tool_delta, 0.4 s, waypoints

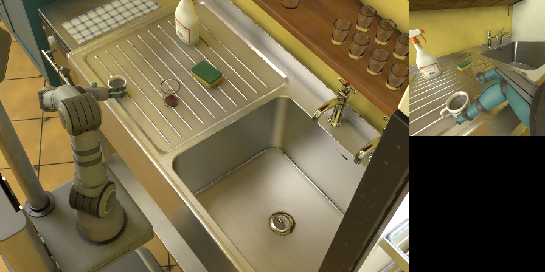R -297 1285 1119, 20 57 80, 97 0 -24, 81, tips 13 -9 104, 18 87 105, 3 87 105. Camera 2275, 0 81 59, 100 -1 0

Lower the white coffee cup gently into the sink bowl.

R487502579500500500498t500502501i500498500m500498500
